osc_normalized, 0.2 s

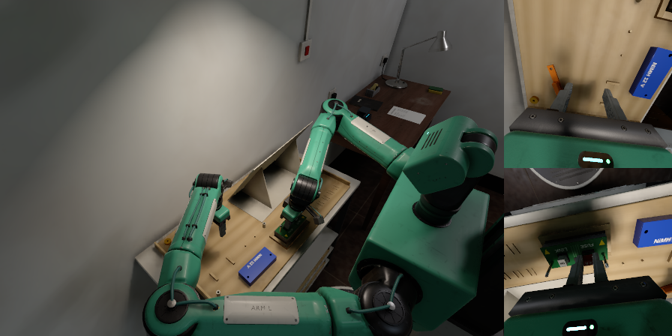R 407 11 90, 17 0 -98, 5 100 1, 18. L 587 211 126, 0 0 -100, -100 5 0, 57. Camera 137 567 882, 47 -59 -65, -79 -62 -1

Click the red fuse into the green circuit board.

[0.000, 0.000, -0.027, 0.000, 0.000, 0.000, 1.00, 0.000, 0.000, 0.000, 0.000, 0.000, 0.000, -0.04]
